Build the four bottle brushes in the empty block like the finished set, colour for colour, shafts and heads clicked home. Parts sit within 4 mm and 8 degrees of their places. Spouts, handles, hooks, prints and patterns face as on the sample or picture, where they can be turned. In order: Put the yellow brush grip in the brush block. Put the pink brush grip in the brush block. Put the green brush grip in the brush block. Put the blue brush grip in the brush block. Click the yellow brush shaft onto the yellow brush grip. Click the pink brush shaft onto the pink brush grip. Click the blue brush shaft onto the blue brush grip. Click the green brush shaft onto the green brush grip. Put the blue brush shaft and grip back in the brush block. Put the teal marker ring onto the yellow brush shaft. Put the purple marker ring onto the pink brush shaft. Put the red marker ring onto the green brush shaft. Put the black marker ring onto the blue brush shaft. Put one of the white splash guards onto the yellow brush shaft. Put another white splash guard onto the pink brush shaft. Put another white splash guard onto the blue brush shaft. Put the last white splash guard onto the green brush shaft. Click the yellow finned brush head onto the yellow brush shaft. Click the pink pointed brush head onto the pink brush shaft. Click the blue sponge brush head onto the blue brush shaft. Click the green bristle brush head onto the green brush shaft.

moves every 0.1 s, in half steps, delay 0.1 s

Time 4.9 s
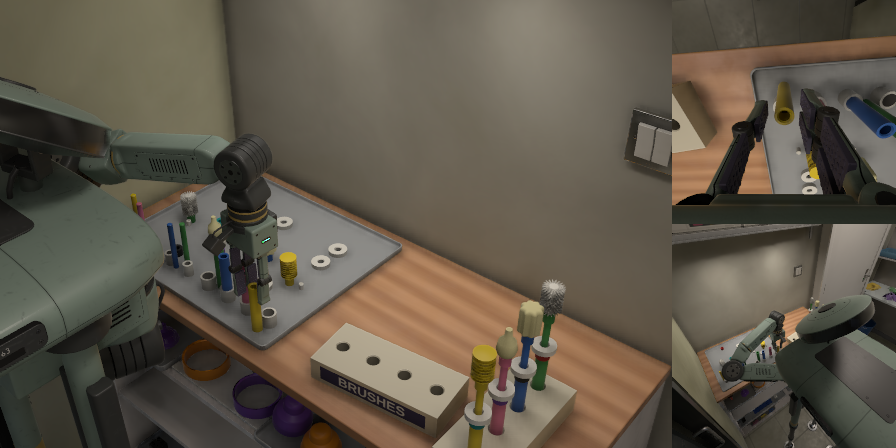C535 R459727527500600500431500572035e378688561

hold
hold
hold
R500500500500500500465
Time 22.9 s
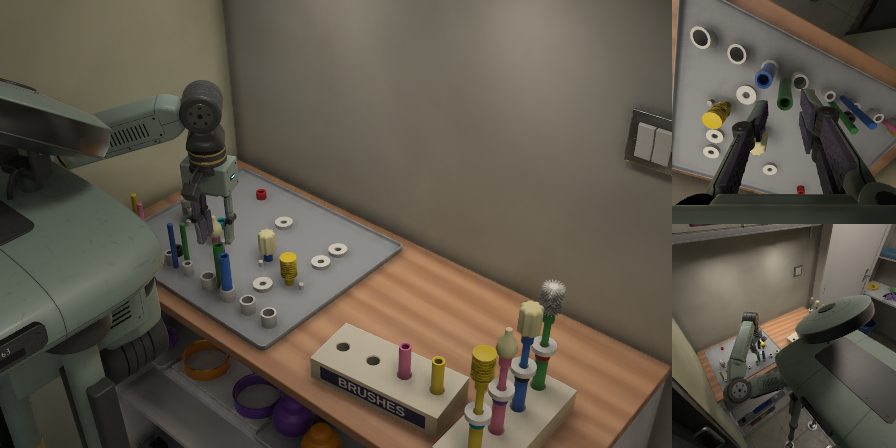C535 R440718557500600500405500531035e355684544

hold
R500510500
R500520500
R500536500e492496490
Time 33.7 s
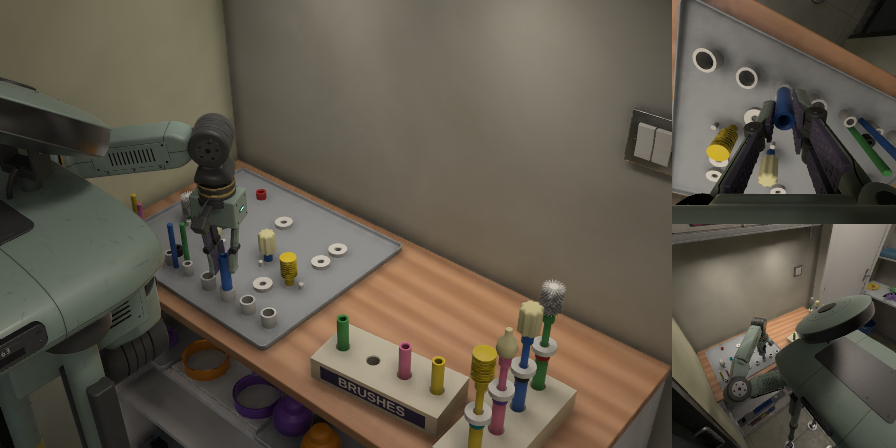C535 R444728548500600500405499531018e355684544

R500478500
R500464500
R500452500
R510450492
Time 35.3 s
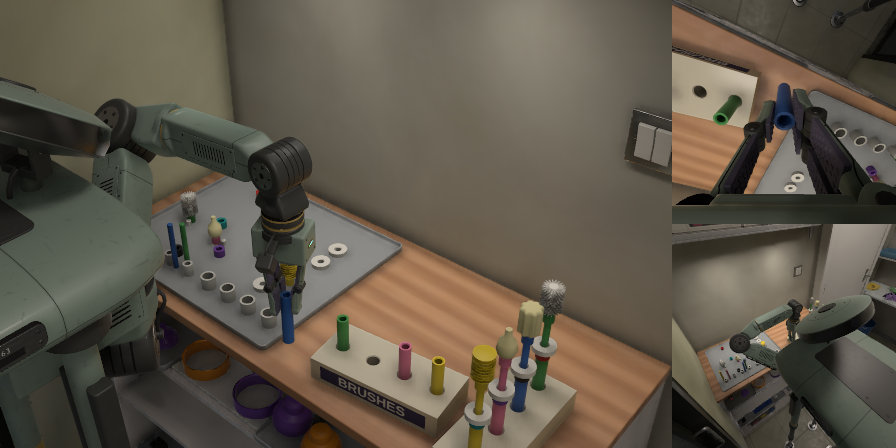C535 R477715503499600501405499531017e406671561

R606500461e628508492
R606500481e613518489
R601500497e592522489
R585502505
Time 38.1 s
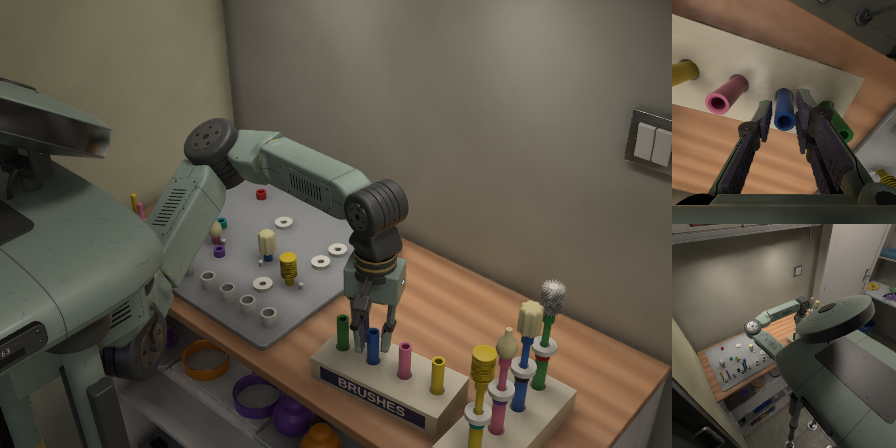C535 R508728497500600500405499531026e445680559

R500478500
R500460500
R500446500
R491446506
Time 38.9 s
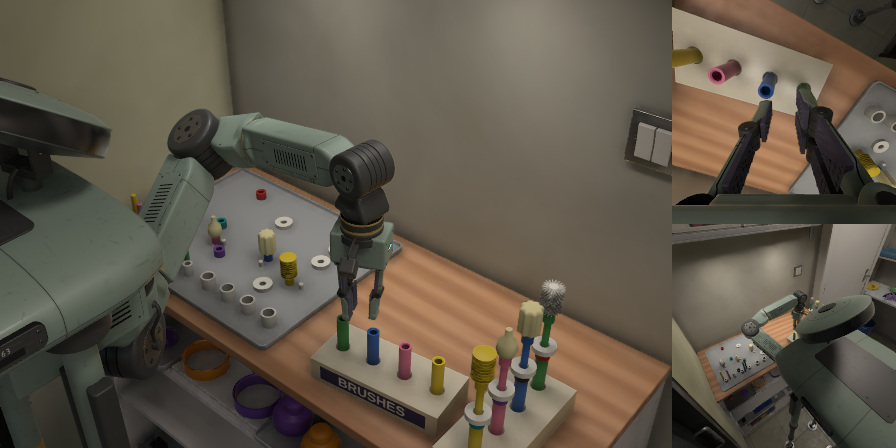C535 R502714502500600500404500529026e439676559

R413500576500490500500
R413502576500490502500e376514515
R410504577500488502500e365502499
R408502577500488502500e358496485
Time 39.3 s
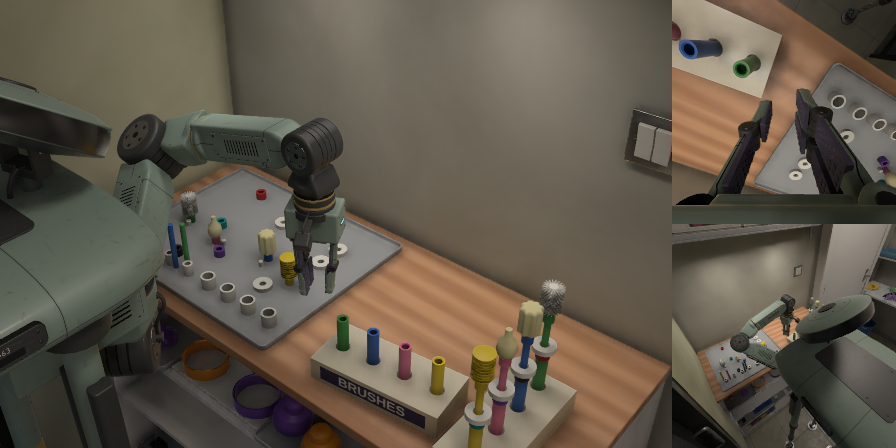C535 R484714518500600500403500522026e416681566

R411502575500486502500e364502476
R413502576502486502500e369496462
R410502577502484502500e374502455
R410502577502484502500e384502447
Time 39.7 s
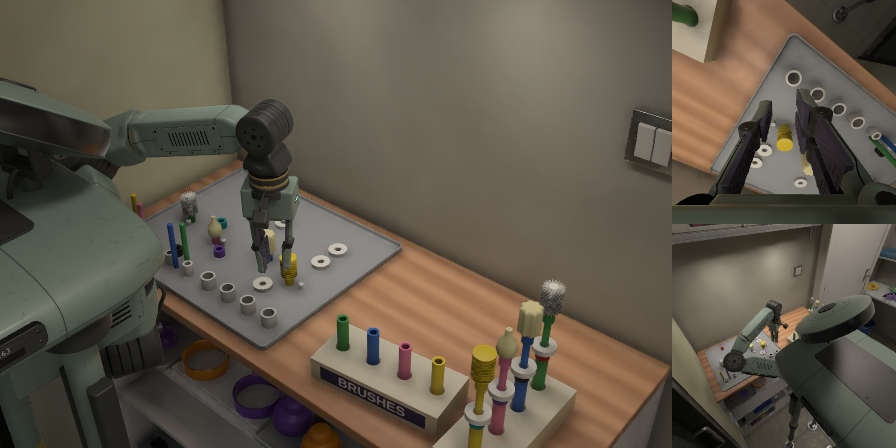C535 R466715534500600500401500513026e386681561

R410502577500484500500e394504441
R410502579500484500500e400498432
R413502576502484500500e416496433
R413502576502484502500e428490432
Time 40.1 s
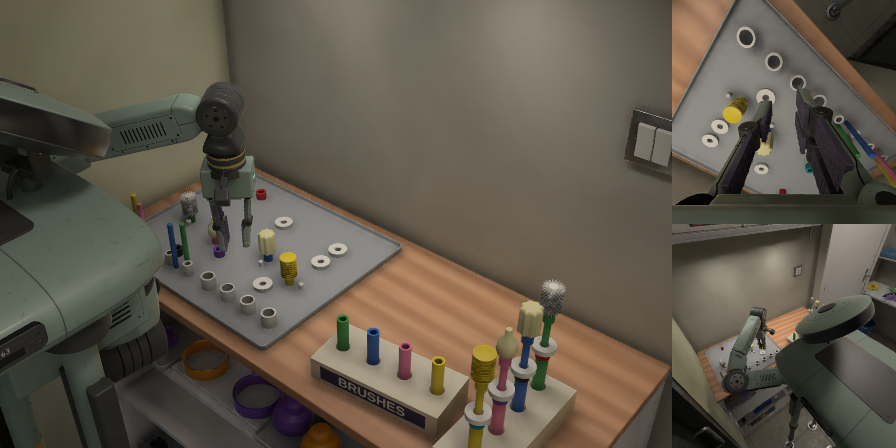C535 R447715551501600499400501501026e363682550

R413502576500484502500e440490436
R413502576502486502500e453504451
R413502576502486500500e461500453
R412502578502486500500e467492452
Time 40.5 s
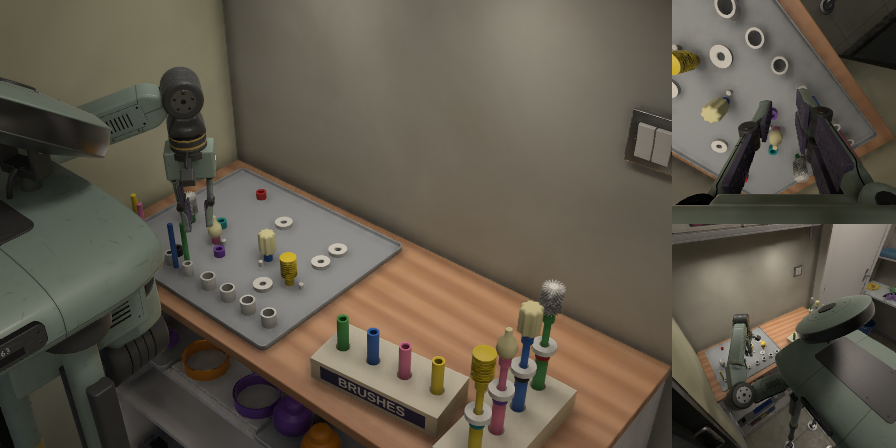C535 R429716567500600500400500490026e350682537

R410500579502486502500e475496464
R413502576502488502500e483510482
R414504578500490500500e488508487
R417502575500492500500e495486483
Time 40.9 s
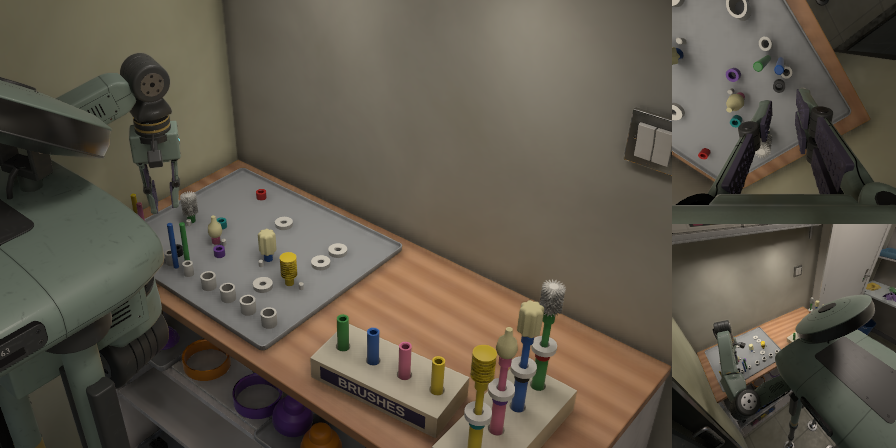C535 R410716583500600500402500481026e344682530

R423500568502492502500e499482485
R437500556e501492496
R457502540502496500500
R479502524
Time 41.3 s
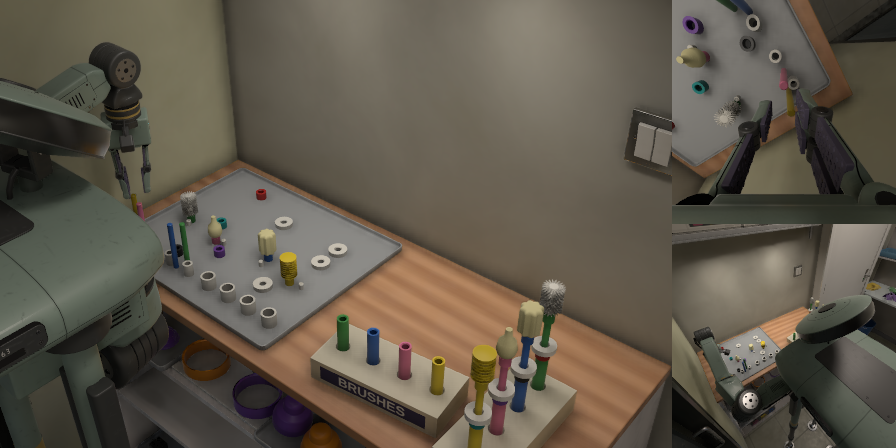C535 R395716596500600499403500476026e343681527

hold
R502500502
hold
hold
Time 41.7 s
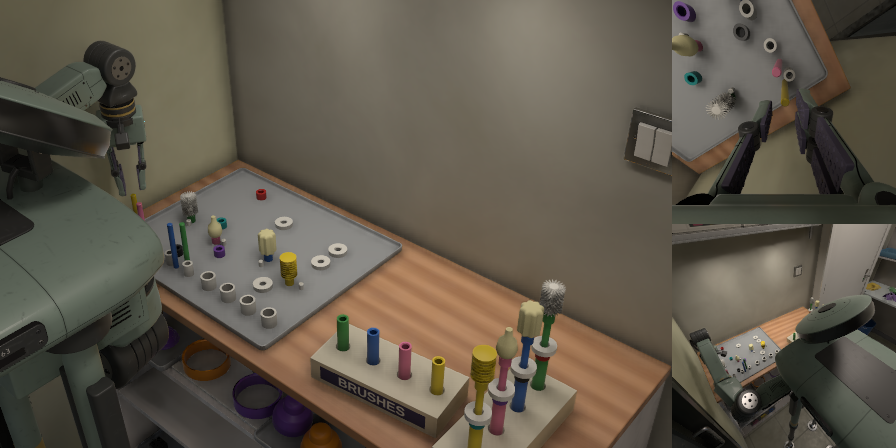C535 R394716598500600500403500475026e343681528

R500510500
R500522500
R498538500
R498546500
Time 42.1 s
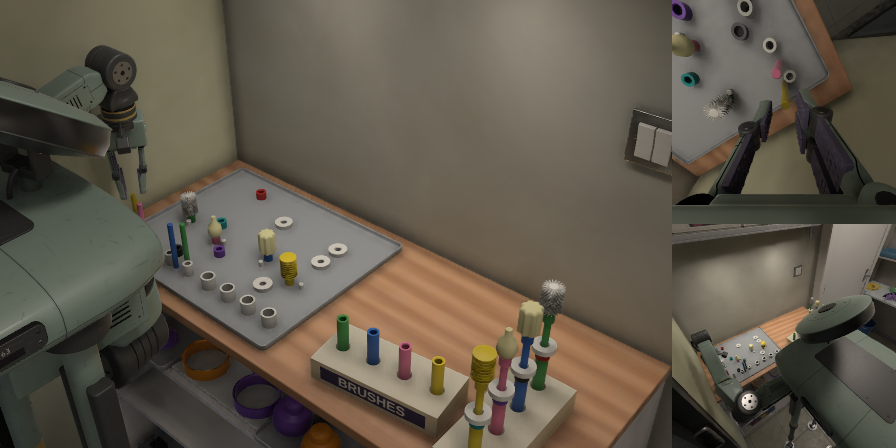C535 R394719598500600500403500476026e342682528

R500544500
R500530500
R500516500
hold
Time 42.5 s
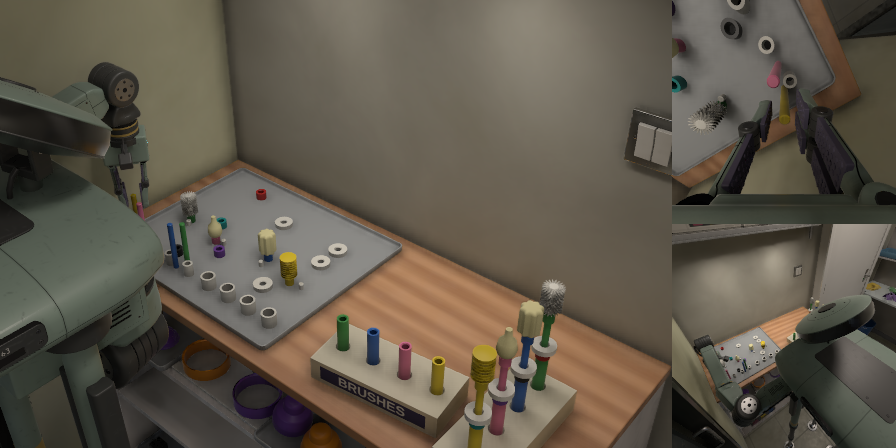C535 R393727598500600500403500475026e341686528

hold
hold
R500498500500500500474
hold
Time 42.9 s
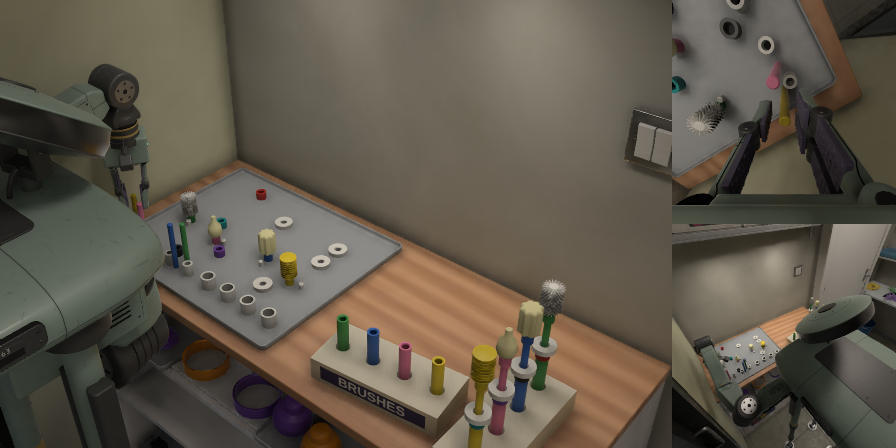C535 R394727598500600500403500475026e341687528

R500500500
hold
hold
hold
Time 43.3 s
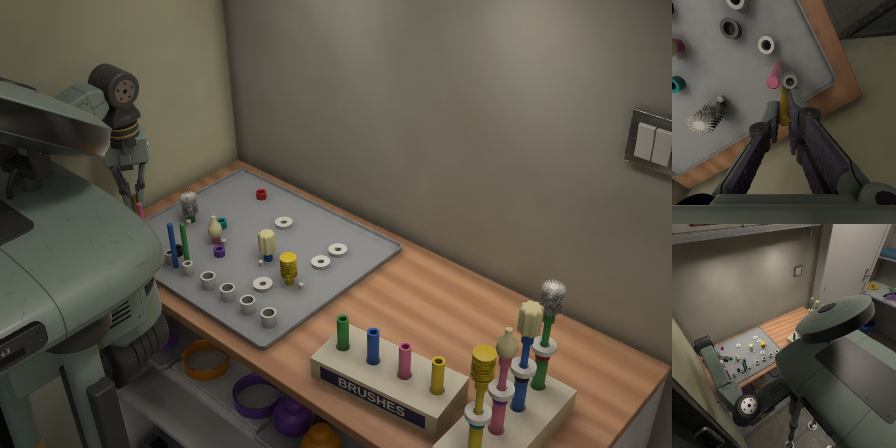C535 R393727598500600500403500475009e341687528

hold
hold
R500492500
R500478500
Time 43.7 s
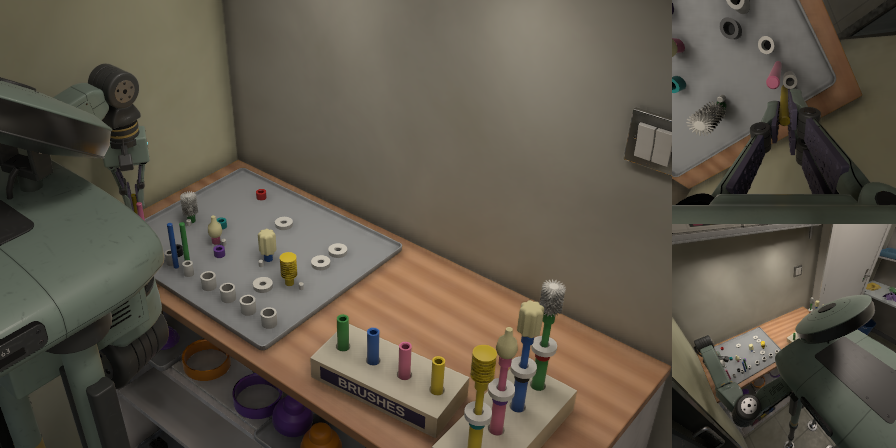C535 R393727598500600500403500475008e341687528

R500456500
R502436500
R515422497
R536422493
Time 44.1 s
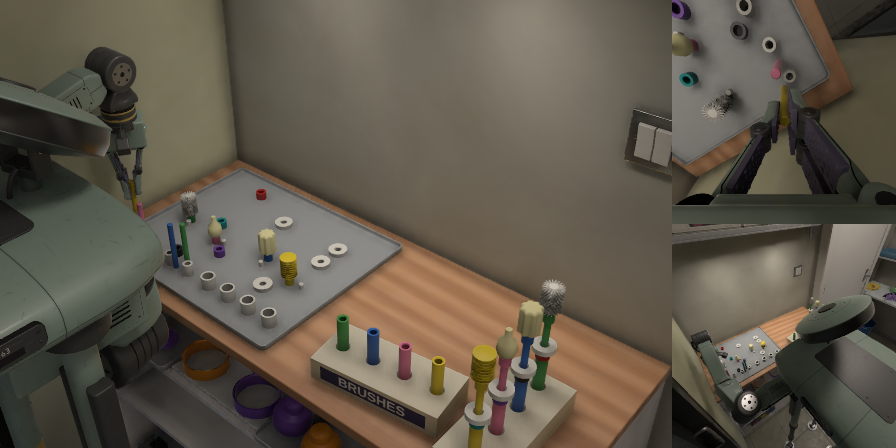C535 R395715598500600500403500475008e343681529

R562438486e532470523
R586454477e533486536
R603472468e536494542
R608484463e536498542
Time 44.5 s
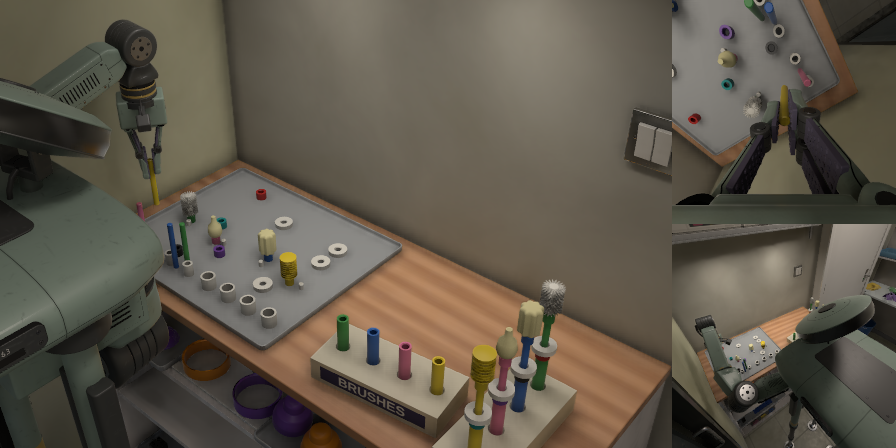C535 R408705594500600500403500475008e349677533

R607492457e538496541
R606494451e541496539
R601496446e543500540
R598496441e544496536
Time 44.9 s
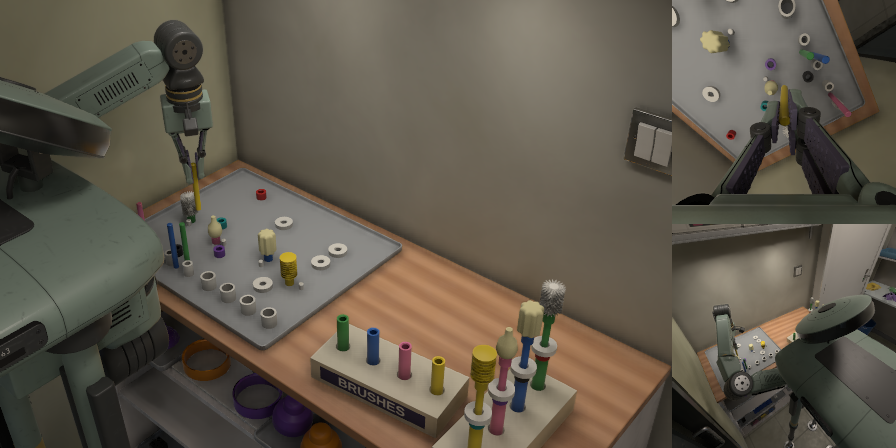C535 R430703585500600500403500475008e357676541

R595494436e548494536
R592494431e552488533
R591496427e552480525
R589496425e556480524
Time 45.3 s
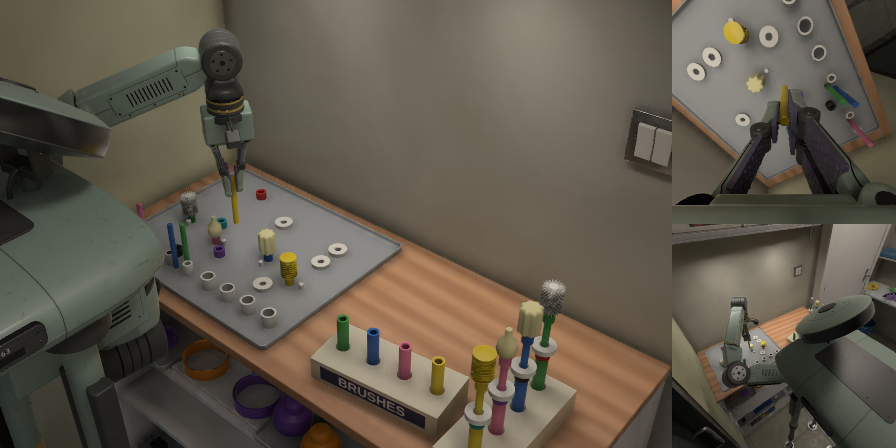C535 R452702569500600500403500475008e370673549

R584494421e563490532
R582494419e568488528
R580494419
R579494414
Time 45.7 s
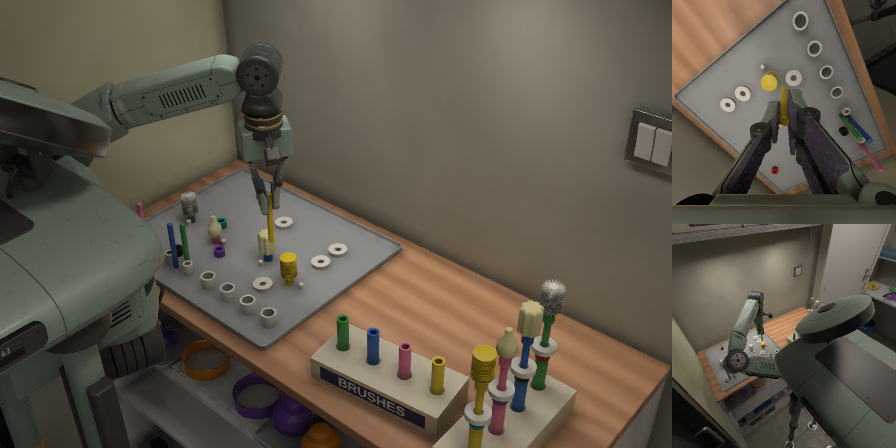C535 R467701554500600500403500475008e380670553

R577494414e582484519
R575496414e589494523
R575496415e597502522
R574494411e608508520
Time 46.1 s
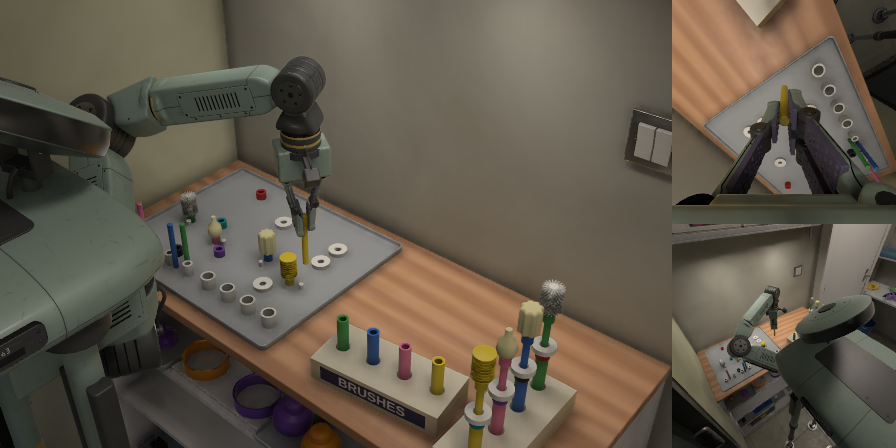C535 R483700536500600500403500475008e397666556

R573494413e610504511
R576494412e616502502
R573496413e612500491
R573496413e616504483
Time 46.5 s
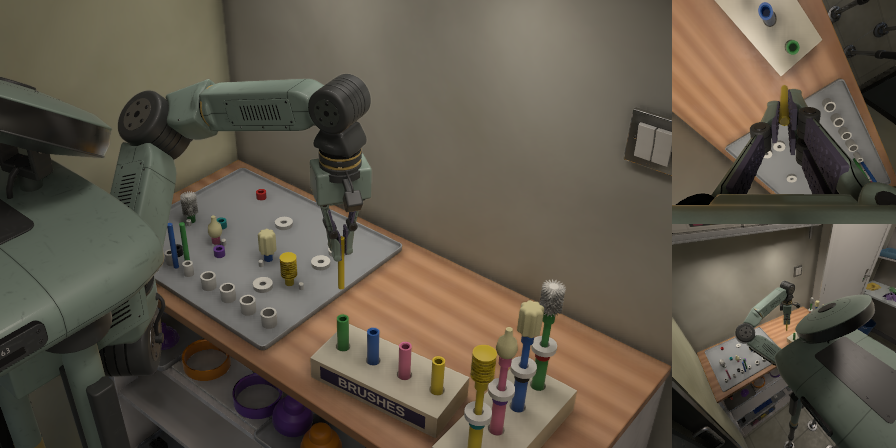C535 R498698517500600500403500475008e420666558

R575496415e614504473
R577494414e606494461
R579496414e608498453
R581496417e607508449
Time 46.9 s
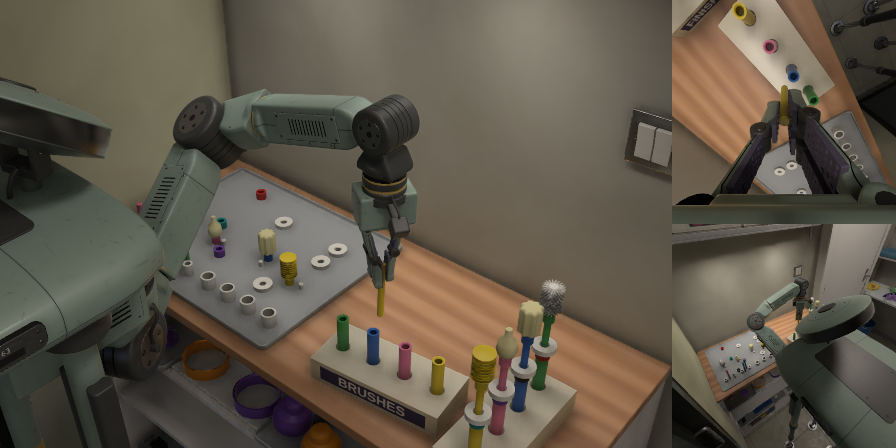C535 R513698499499600500403499475008e444666552

R577500424e595506446
R573504434
R557506451
R539510467
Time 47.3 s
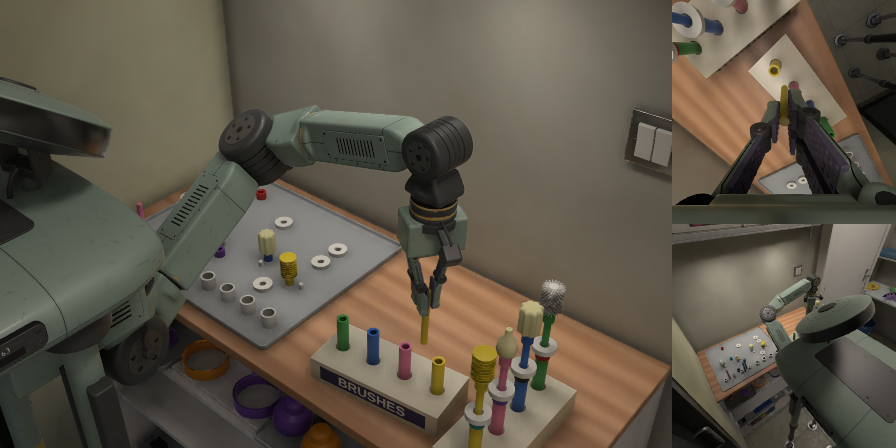C535 R529698482499600500403499475008e466667538

R522510484
R509506496
hold
hold
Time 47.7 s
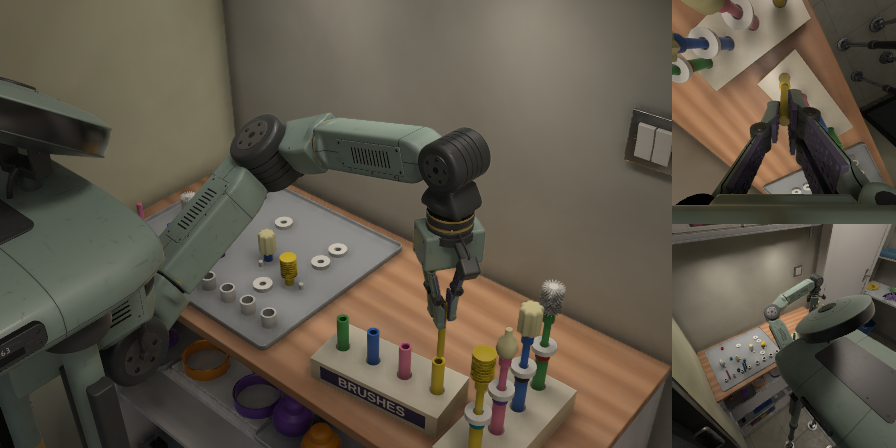C535 R532699480500600500403500475008e468667536

hold
R498508502
R497516504
R499522504
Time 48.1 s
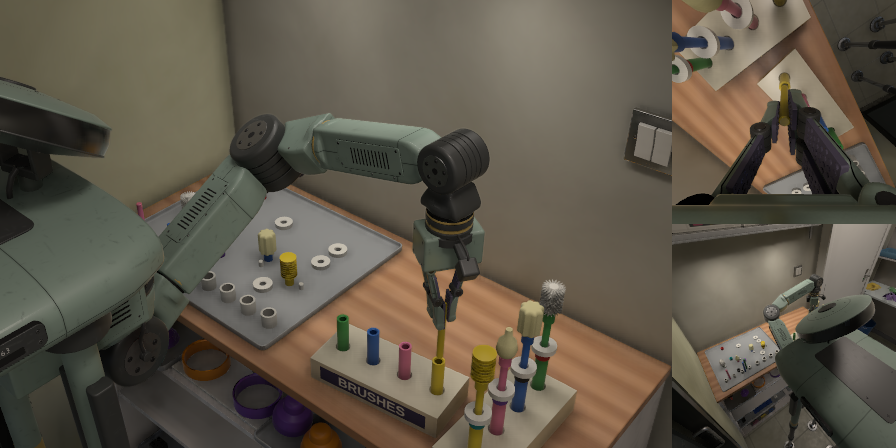C535 R532700480500600500403500475008e468667537

R500522500
R500524498
R500524500
R500526502
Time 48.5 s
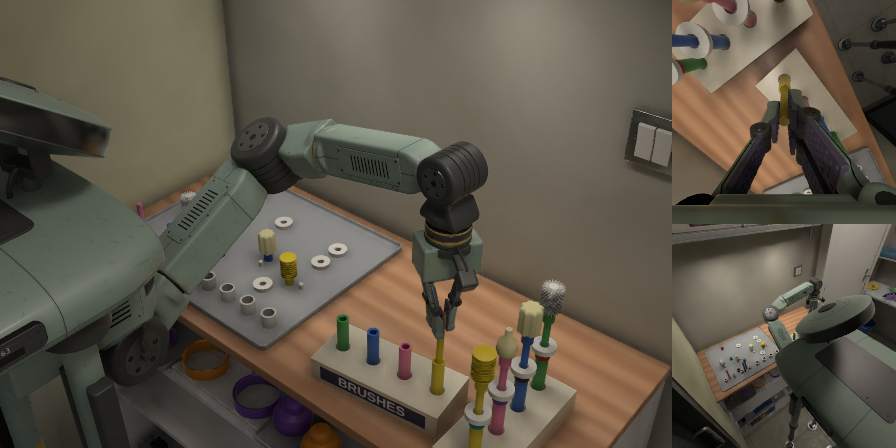C535 R532705480500600500403500475008e468669538

R500526500
R500528500
R502534500
R502536502
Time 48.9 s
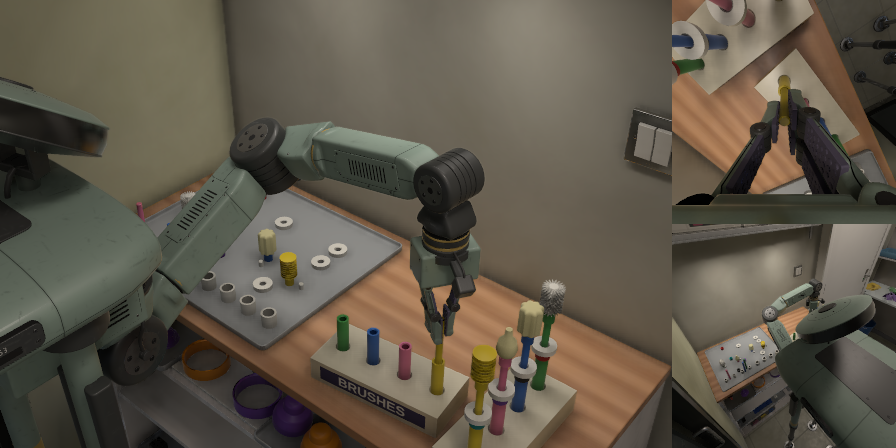C535 R532707480501600500403501475008e468670539

R502534502
R504520503
R504508503
R502498502
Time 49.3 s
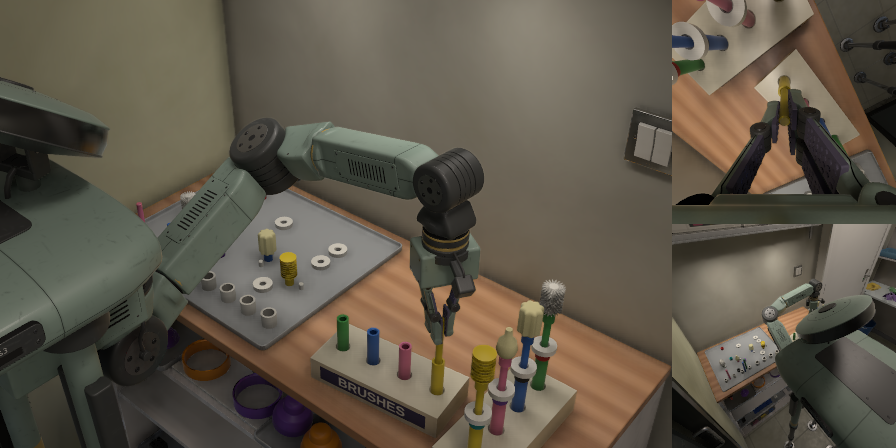C535 R532707480501600500403501475008e468670539

R500490502
R500488502
hold
hold
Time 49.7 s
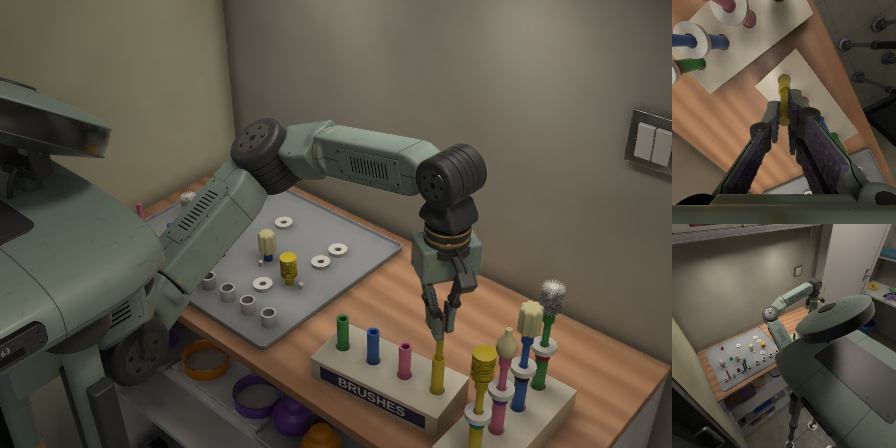C535 R532705480500600499403500475008e468670539

hold
R500508500502500500500
R500514500
R500512500
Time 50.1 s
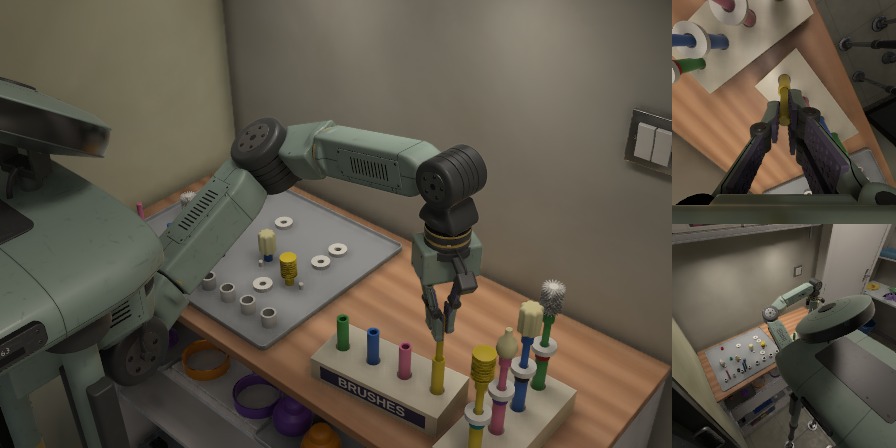C535 R532706480500600500403500475008e468670539

hold
hold
R500504500500500500517
hold
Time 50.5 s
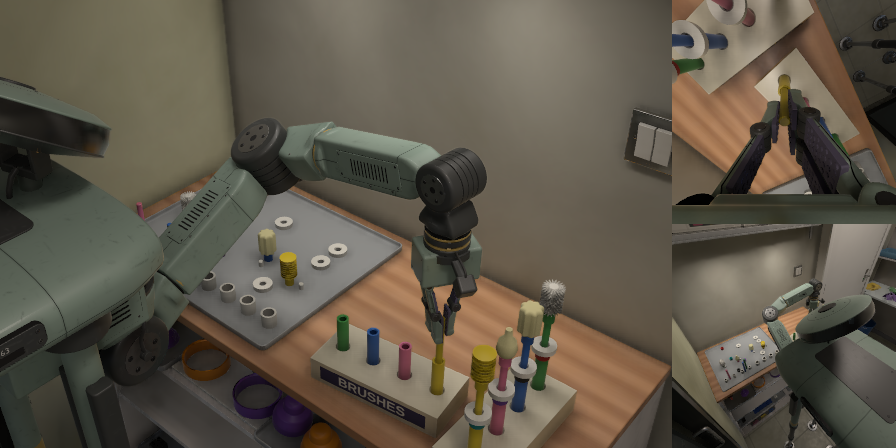C535 R532707480500600500403500475008e468670539

hold
hold
hold
hold
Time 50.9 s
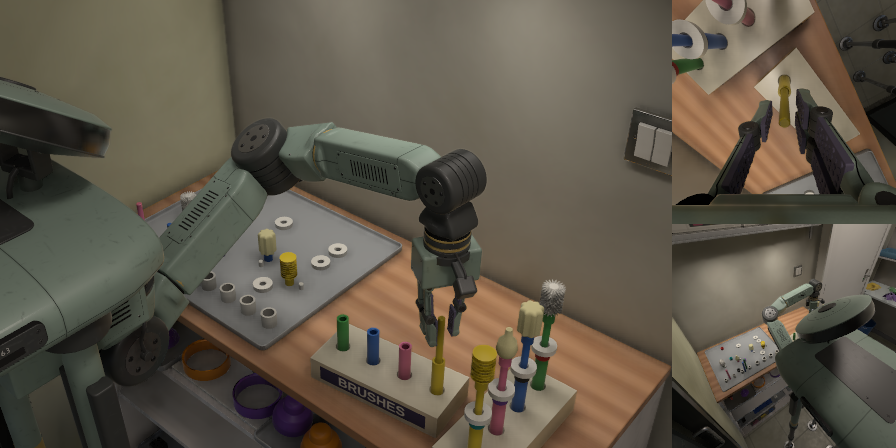C535 R532707480500600500403500475025e468670539

R500494500
R500484502
R496480511
R490488531
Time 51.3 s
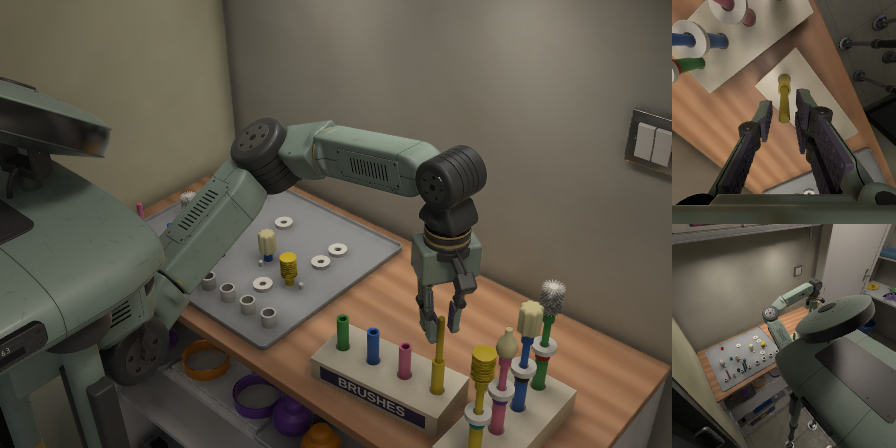C535 R532705480500600500403500475025e468670539

R476496554
R463504578
R452506592
R445508599
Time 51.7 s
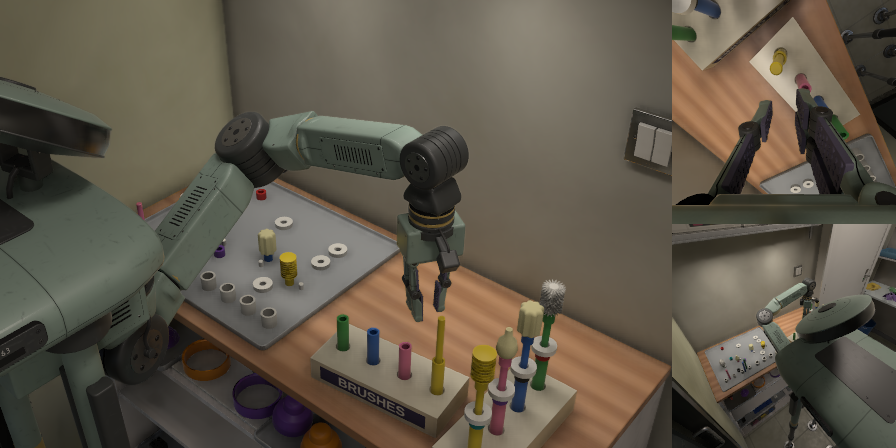C535 R526705493501600500403501475025e461670545

R434508599
R429510596
R424508590
R419508585
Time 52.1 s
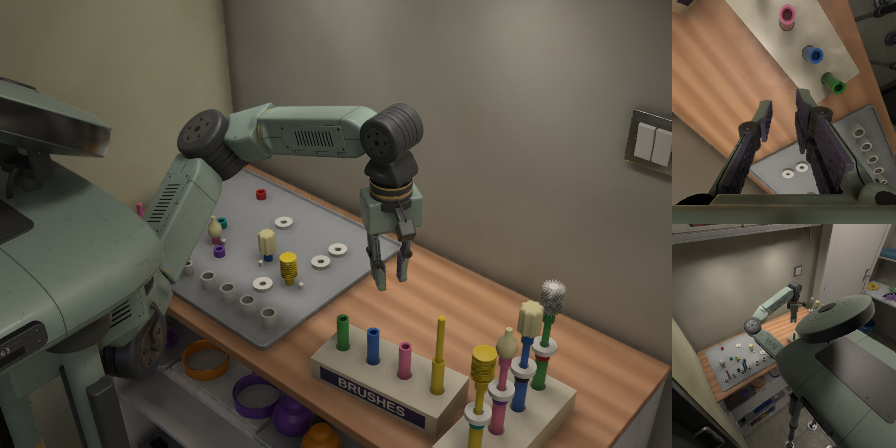C535 R513706513501600500403501475025e443675558

R416508581e394512527
R413508576e385500515
R409508573e384504508
R404508570e378498497
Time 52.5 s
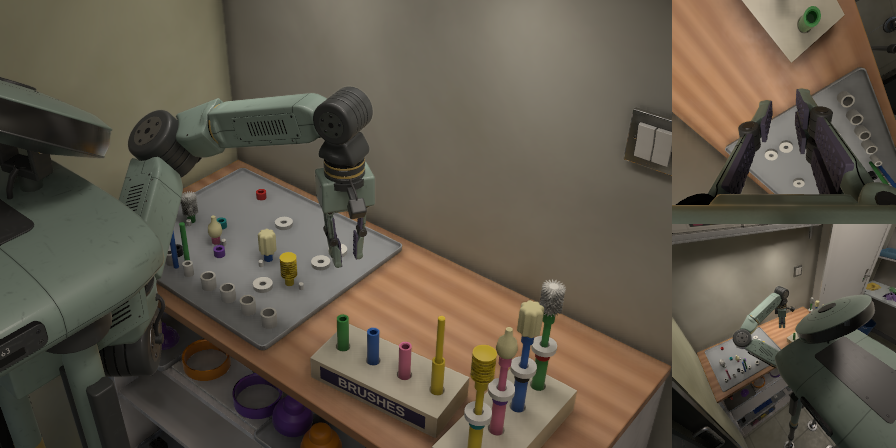C535 R495708530501600500403501475025e421679564

R405510566e380502489
R401508561e379494475
R400508559e382502469
R396508558e382496457
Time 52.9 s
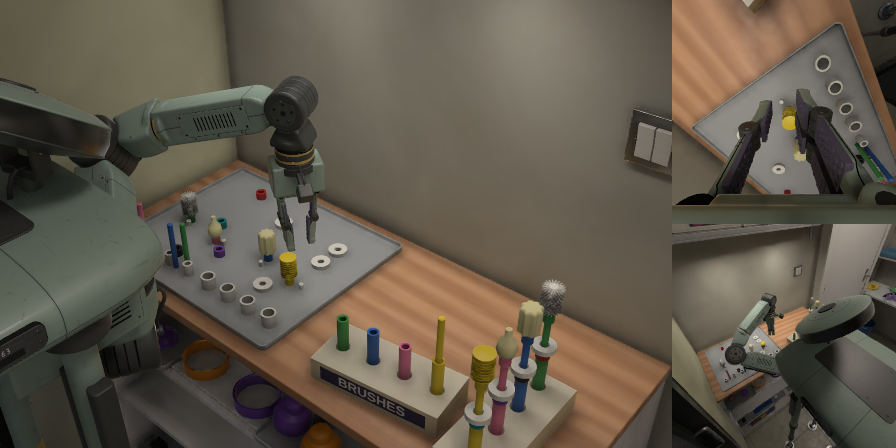C535 R475710544501600500403501475025e395679563

R396510558500500502500e389504454
R399508554e397498446
R397508554e406506444
R395508554e411500435
